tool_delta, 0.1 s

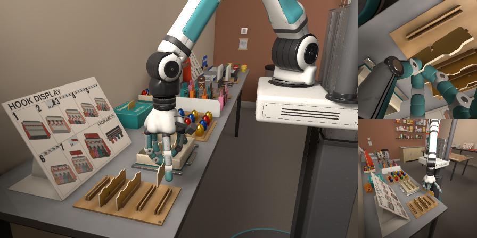R -35 354 701, 0 100 -1, -98 0 18, 1, tips 0 -4 145, 112 -36 129, 6 9 144, -6 9 144, -112 -36 129. Base. Camera 467, 0 32 95, 100 -1 0

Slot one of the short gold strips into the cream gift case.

R450507494501500475501t500521484i499500500m491487490r509488490l501500500 B500500500
